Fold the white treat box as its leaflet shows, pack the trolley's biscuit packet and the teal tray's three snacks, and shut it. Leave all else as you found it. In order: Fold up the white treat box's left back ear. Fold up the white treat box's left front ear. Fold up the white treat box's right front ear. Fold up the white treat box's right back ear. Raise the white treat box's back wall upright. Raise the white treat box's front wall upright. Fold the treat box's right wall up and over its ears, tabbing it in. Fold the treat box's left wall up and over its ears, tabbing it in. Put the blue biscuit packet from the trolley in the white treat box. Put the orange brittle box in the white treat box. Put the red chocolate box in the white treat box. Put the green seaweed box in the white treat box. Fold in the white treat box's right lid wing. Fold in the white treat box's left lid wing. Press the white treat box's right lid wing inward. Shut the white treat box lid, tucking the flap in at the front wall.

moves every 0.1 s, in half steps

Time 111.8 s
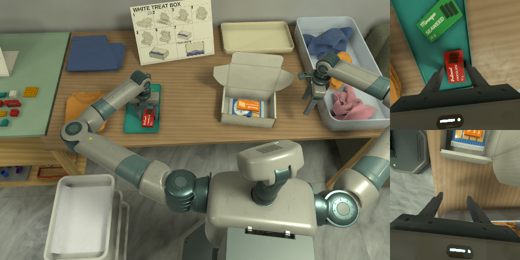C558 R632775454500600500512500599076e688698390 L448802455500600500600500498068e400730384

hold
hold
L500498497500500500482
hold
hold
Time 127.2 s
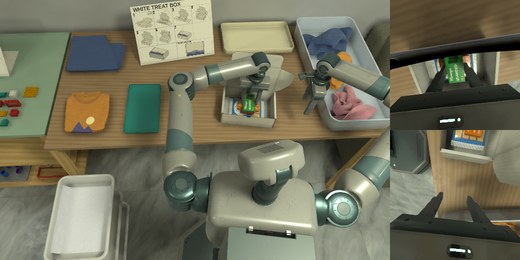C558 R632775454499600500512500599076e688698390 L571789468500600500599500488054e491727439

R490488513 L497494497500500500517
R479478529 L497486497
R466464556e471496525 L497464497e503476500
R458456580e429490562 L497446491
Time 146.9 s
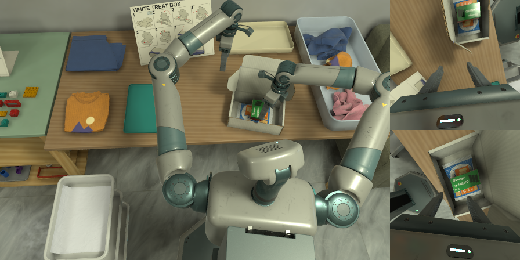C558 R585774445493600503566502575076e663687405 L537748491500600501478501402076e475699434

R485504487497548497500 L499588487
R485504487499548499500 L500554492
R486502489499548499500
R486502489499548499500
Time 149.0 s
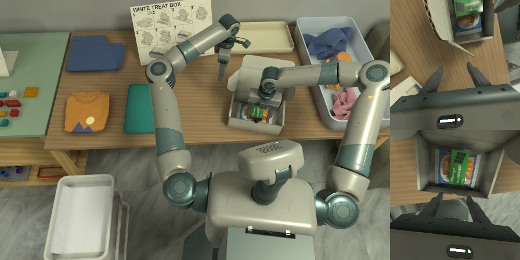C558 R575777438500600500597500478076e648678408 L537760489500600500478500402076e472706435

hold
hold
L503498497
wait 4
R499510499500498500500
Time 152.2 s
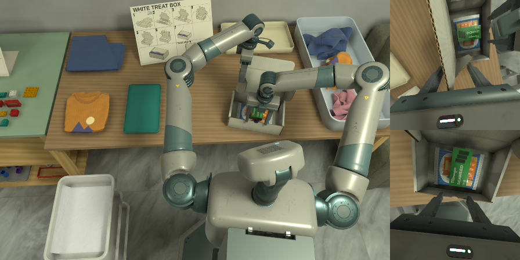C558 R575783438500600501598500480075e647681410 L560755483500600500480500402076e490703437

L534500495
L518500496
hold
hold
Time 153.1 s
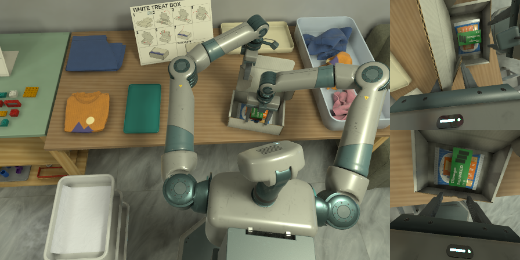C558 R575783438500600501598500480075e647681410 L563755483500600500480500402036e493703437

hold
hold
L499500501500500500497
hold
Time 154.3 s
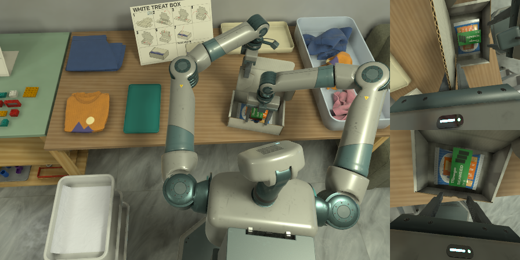C558 R575783438500600501598500480075e647681410 L563755483500600499480499402011e494703437

L500500500501500499497
R500510497 L497498500501500499540
R500490497 L494496500501498499540
R511472494497492500500e514488489 L477496497503498500540
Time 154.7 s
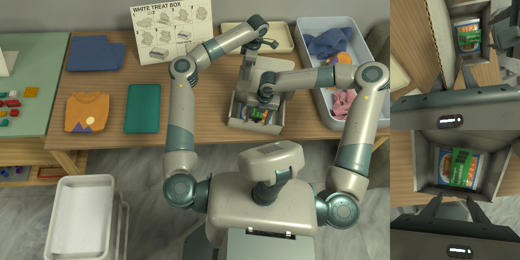C558 R575783438500600501598500480075e647681410 L563755483500600499480500402051e493703437

R531456495500480500500 L455498488501498499525
R552450491500468500500 L424498494
R568460489500458500500 L397498509e412504494
R578474491500452500500 L395506508500490500500
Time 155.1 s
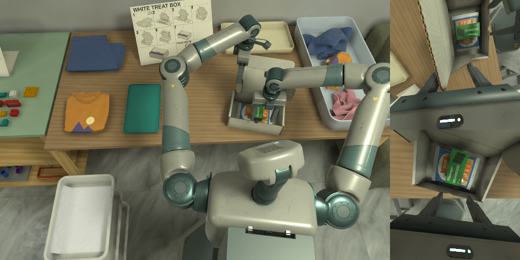C558 R581777437500600500600500494076e654679406 L554755483501600501481501402076e483703436

R581482494500450500500 L417516484499476501500
R582486492500448500500 L447524451499462501500
R584486491500448500500e572518462 L467528429499454501500
R584486491499448499500e568516461 L477528419500450500500
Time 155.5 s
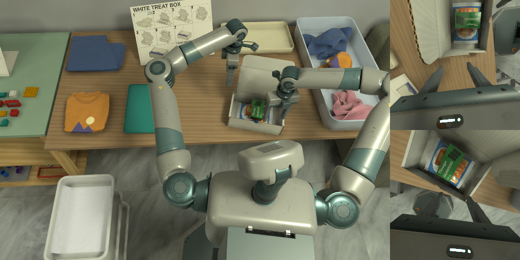C558 R594774436499600500598501522076e667681400 L543758479500600500497500400076e470705435

R584486491499448499500e564514460 L481530418500450500500
R582486492500450497500 L482530416500448500500
R582486492501450499500 L482532416497448500500
R582484492501448499500 L485530416497448500500
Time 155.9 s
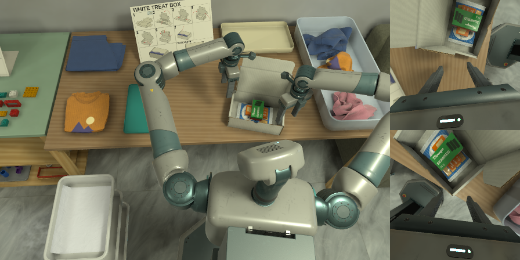C558 R607772435500600500588500548076e678683393 L540763466500600501524501403076e462706433

R582484492500448500500 L489528418497450500500e469508491
R576484498500448500500 L502526425497450500500e484506496
R568482509500448500500 L518524432499450499500e500502500
R555480525499448499500 L536522445499448499500e521500507
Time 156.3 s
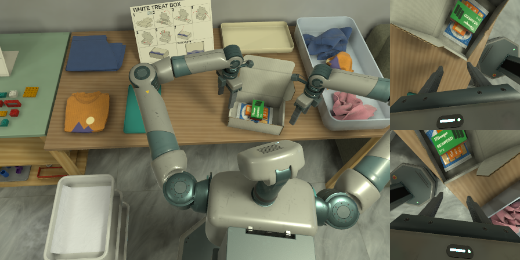C558 R619770435499600500571500571076e687687385 L540768454500600501550501413076e458707431

R543476541499448499500 L553518454499448499500
R531472557500450497500 L568516461499448499500
R522470565501450499500 L577514464500450500500
R515468575501448499500 L580514467500450500500
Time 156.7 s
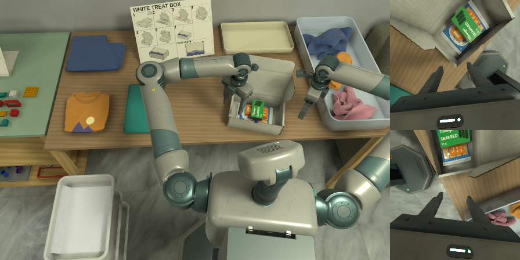C558 R625766443500600500548500588076e688689386 L549771448500600501572500431076e465707434

R512466581501448499500e466502536 L580514467500450500500
R503462595501454499500e451498548 L580514467499448499500
R493456610501464499500e434496559 L580514467499448499500
R485456610503478500500e424492563 L580514467499448499500
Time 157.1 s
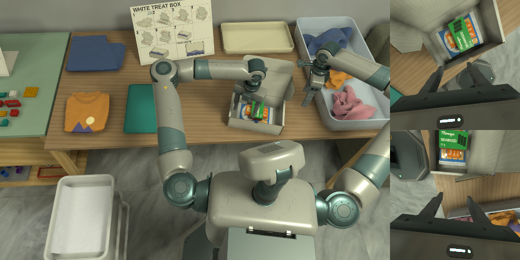C558 R627761457500600500524501597076e681688392 L562773443500600500589500454076e477706436

R479462596 L581514468500450500500
R482472568503496500500 L570522471501456499500
R487482538 L551534478501468499500
L530538485
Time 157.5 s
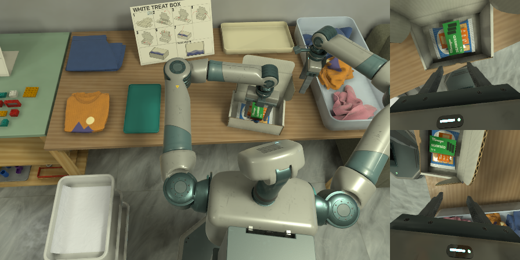C558 R625756470499600500520500598076e672687399 L573776438499600500597501477076e489707437

hold
hold
hold
L499500499500500500500
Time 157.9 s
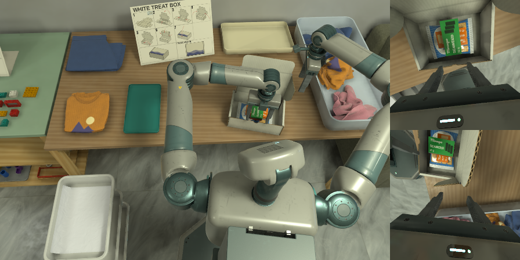C558 R624755471500600500520500598076e672687399 L575780438500600500598500480076e490709438

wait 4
L496498499
hold
R497498497
hold
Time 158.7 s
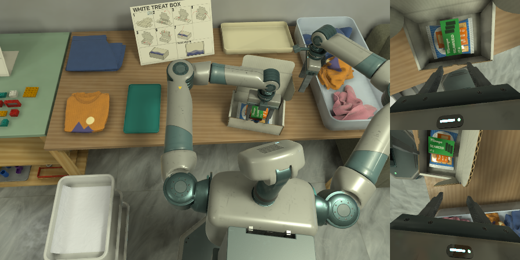C558 R624755471500600500520500598076e672687399 L575780438500600500598500480076e490709438

hold
L499510499
L499522499500498500500
L499532499
R496498499 L500534497e500520503
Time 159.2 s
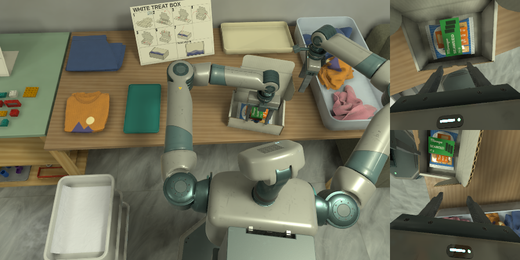C558 R624756471500600500520500598076e672687399 L575783438500600500598500481076e490711438

R479498501 L500526497e499512501
R462496504499498499500
R441498508 L499520499499500499500
R431498512
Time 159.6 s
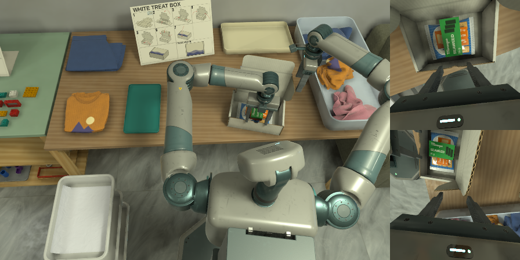C558 R620755471500600500519500598076e668687402 L575784438500600501598500481075e490710438

R424500513
R425500515e442496532
R429500516
R436498515
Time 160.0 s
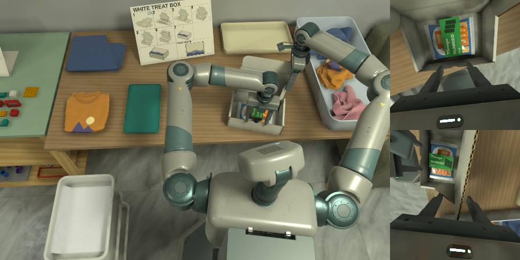C558 R608755473500600500519500598076e660687406 L575784438500600500598500481075e490710438

R457498511
R474498505
hold
hold
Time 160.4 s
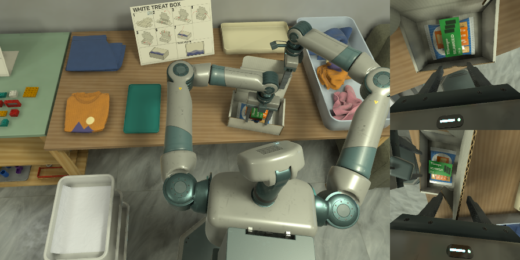C558 R603755475500600500519500598076e656687409 L575784438500600500598500481075e490710438

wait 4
R501500501
hold
hold
hold
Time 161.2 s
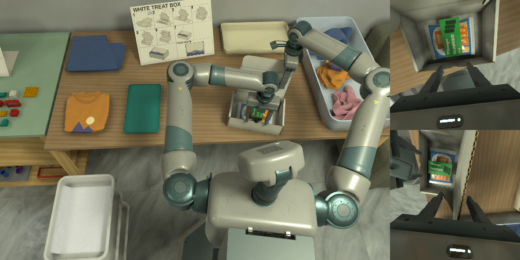C558 R603755475500600500519500598076e656687409 L575784438500600500598500481075e490710438

hold
R500500500500500500460
R500500500500500500460
R500500500500500500460
R500500500500500500490
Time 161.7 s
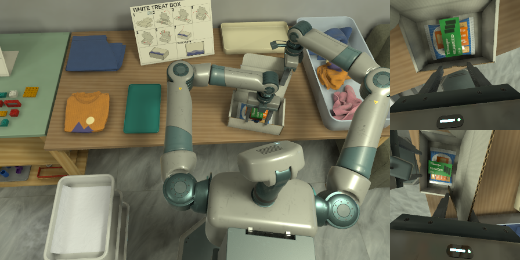C558 R603755475500600500519500598031e656687409 L575784438500600501598500481076e490710438

R500498500500500500490
R499498499500500500490
R500498500500500500490
hold
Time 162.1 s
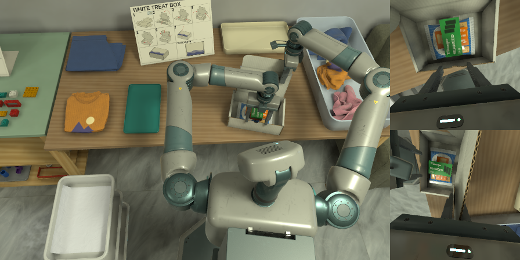C558 R603755475500600499519501598012e656687409 L575784438500600500598500481076e490710438

R500498500501500499497
hold
R499500501503500500500
hold
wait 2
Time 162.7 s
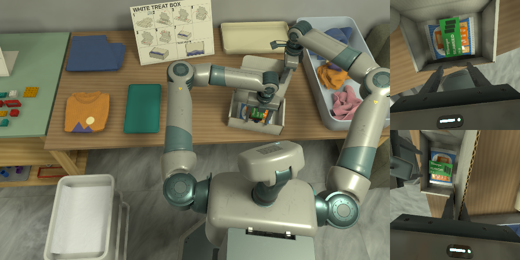C558 R603755475500600499519501598010e655687409 L575784438500600501598500481076e490710438

R503498500503500500540 L499498496
R507496496503502500540 L497480497
R526496483503502500540 L490464501500512497500
R548496469500502500526 L480454505503524494500
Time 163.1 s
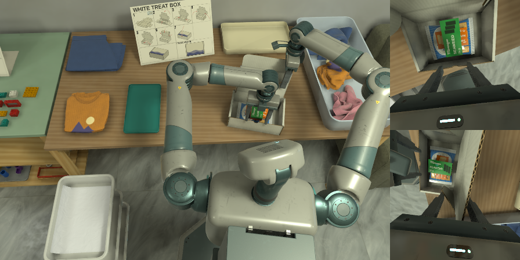C558 R605755474500600500519500598076e657687408 L574781438501600500598499478076e490710438

R581498468e564502465 L470460510504536493500
R602492478500500500500e567502462 L466476514506544492500
R585460492504500499500 L463490517506548492500
R549422502507500499500 L463496517507550490500
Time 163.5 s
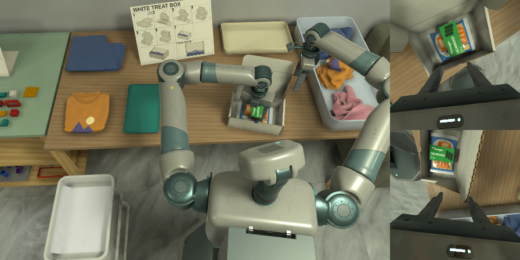C558 R619753471500600501519499598076e667686402 L569777441505600502590496456076e482708437

R506390511511500497500 L462496515507550490500
R472378520513500496500e456444498 L459494515507550490500
R443382533514500497500e429444513 L459496515506548492500
R425394546514500497500e409448525 L460498517506548492500
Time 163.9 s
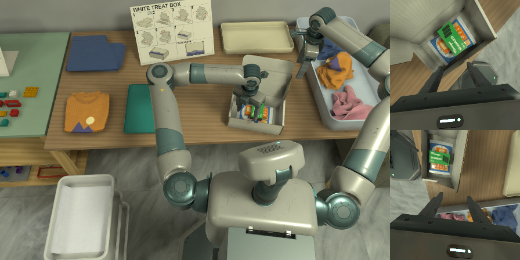C558 R615734475501600508519492598076e664678400 L563777443512599503574494434076e472711436

R413404554514500497500 L462498515506548492500
R405410557516500496500 L462496515507550490500
R396430560516500496500 L462496515507550490500
R393452560516500496500 L462494515507550490500
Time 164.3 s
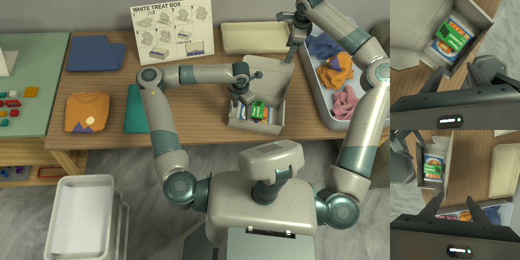C558 R600721485503599515519485597076e648671404 L557776446518598503553493416076e463714434

R403478553513500496500e391498534 L463496514507550490500
R423494542510500499500e413504526 L463496514506548492500
R452498525 L463496514506548492500e452514483
L463494514506548492500
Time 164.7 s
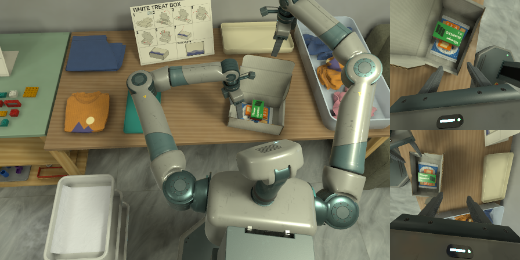C558 R588720491504598519519480596076e633671409 L551776449523597500529494404076e454717431

R491498503503500500500 L465494512507550490500
L465496512507550490500
L465496512507550490500
L465498515506548492500
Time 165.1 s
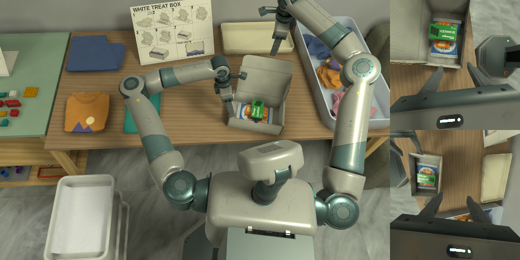C558 R588720492504598520519479596076e632671409 L546775451528596497502496400076e447719428

L474508528507544493500
L490520541506538494500
L507530550504526496500
L517532548
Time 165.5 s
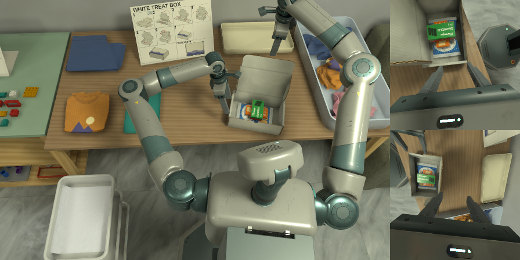C558 R588720492504598520519479596076e632671409 L544778457530595493482499402076e446723428

L517524534
hold
hold
R501498496
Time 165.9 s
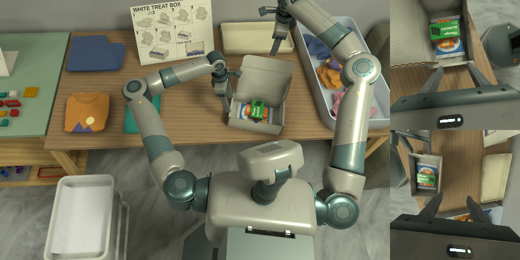C558 R588720492504598520519479596076e632671409 L546781461530595493481499402076e449725429

hold
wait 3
R503498494 L503498497
hold
hold
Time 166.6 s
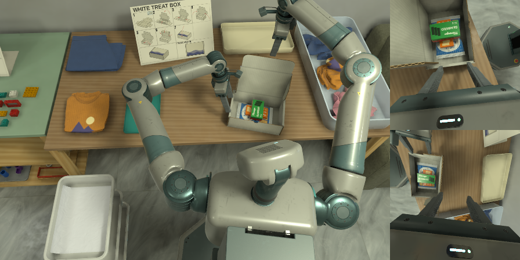C558 R588720492504598520519479596076e633671409 L546781461530595494481499402076e449725429

R504498496 L503498497
hold
hold
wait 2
R499506493 L501508499
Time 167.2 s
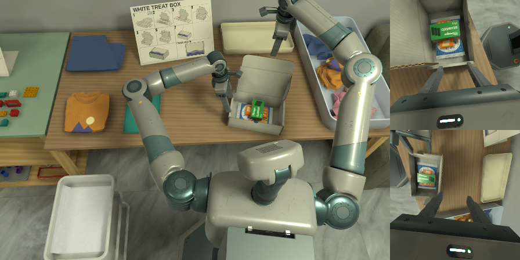C558 R588720491504598520519479596076e633671409 L546781461530595494481499402076e449726429

R499514490 L501520499
R499522490 L501530496e500510500
R499524490e504514507 L501532496e500514500
R497518483e513508502 L500522497
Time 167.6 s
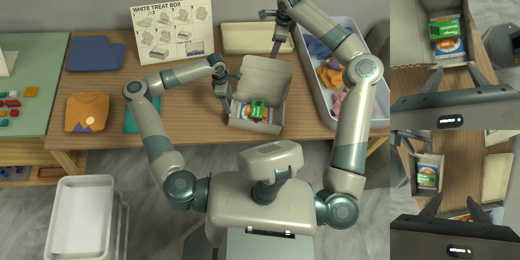C558 R588723490504598520519479596076e635672409 L546784461531595494481500402076e448726429

R496512476e517502497 L500522497501500501500
R495512469e523498495
R495512466e523496492
R493514459e526496489
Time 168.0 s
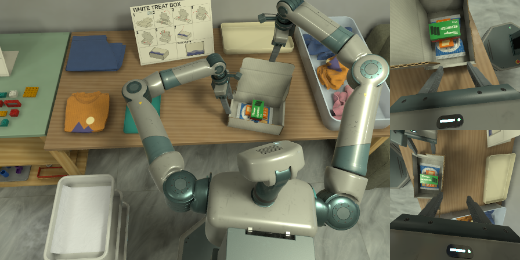C558 R587723486504598520519479596076e638671408 L546784461532595494481500402076e448726429

R492518455e528496486
R492522449e530496488
R491530448497500500500e528500489
R491544445491500503500e527508496
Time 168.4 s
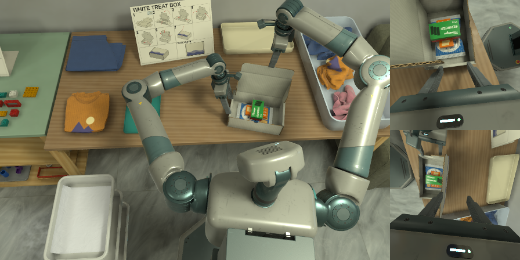C558 R585724478504598520519480596076e642669405 L546784461532595494481500402076e448727429

R489558443486500503500
R489570443480500503500
R491586445476498504500
R492598452472498505500
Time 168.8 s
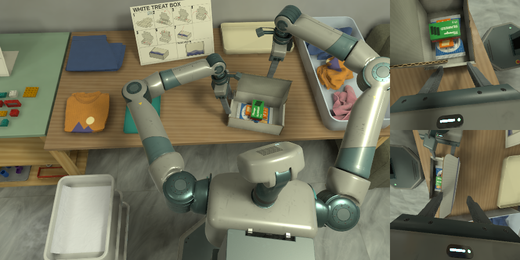C558 R583732468502600509520491598076e645672406 L546784461532595494481500402076e449727429

R493598456469500505500e508558528
R493592456465500507500e501560530
R493594456465500507500e500564531
R493600456474500505500e507562527
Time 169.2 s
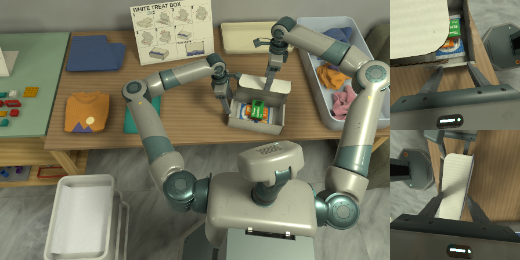C558 R582746462498600491519510598076e646681410 L546784461532595494481500402076e448727429

R493604456e517554517
R493596459506500497500e525530503
R495582463523500495500
R495564469528500495500
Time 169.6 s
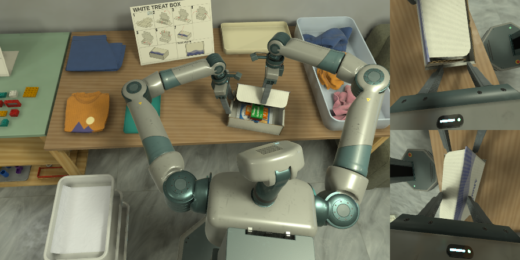C558 R581761455498599489520511597076e649686411 L546784461532595494481500402076e448727429

R497548475526500495500
R500528486517500497500
hold
hold
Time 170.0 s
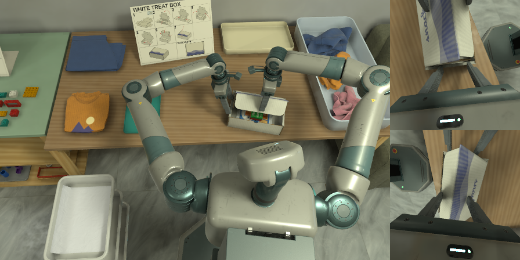C558 R580766452500600501520499598077e653684409 L546784461532595494481500402076e448727429

hold
hold
R501510499504500499500
R501516496511500497500
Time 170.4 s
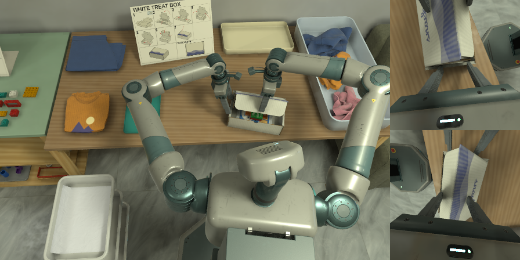C558 R580767452500600503520497598077e653684409 L546784461532595494481500402076e448727429

R500526492521500496500
R499534487528500495500
R499538487533500493500e496482493
R499538487533498493500
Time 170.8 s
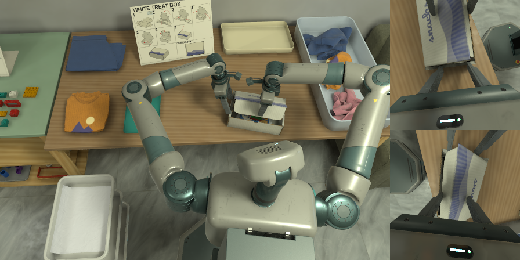C558 R580772450504598518519481596077e653682408 L546784461532595494481500402076e448727429

R499536490531498495500
R500532492528498495500
R501528493526500495500
R500524494521500496500
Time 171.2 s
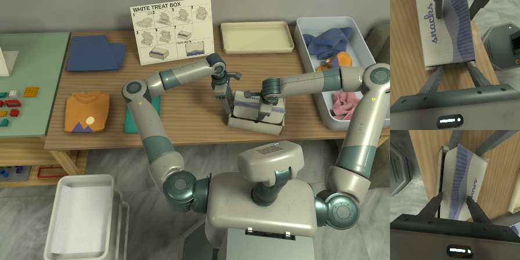C558 R580777449506594534518465592077e652680408 L546784461532595494481500402076e448727429

R501516496514500497500
R500508497
hold
hold
hold
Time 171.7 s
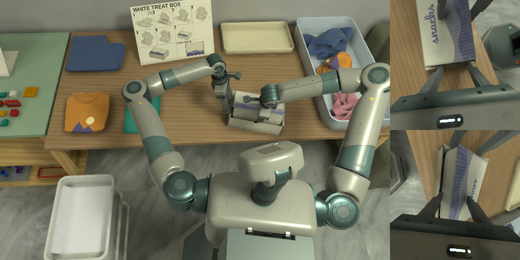C558 R580778448507592538518461590077e651680408 L546784461532595494481500402076e448727429

R501502499493500501507
R500504497486500503500
R500506494476500504500
R500510494469500505500
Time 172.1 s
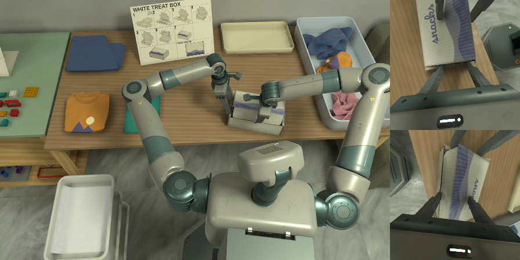C558 R580778448506594533518466592084e651681408 L546784461532595494481500402076e448727429

R500516492462500507500e510530510
R499518493457500508500e507536513
R499520493459500510500
R499520496459500510500
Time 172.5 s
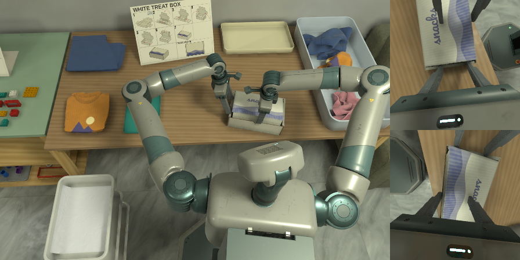C558 R579780447503599513519487597084e653686410 L546784461532595494481500402076e448727429

R500518497466500508500
R499514499472500505500
R499510499482500504500
hold
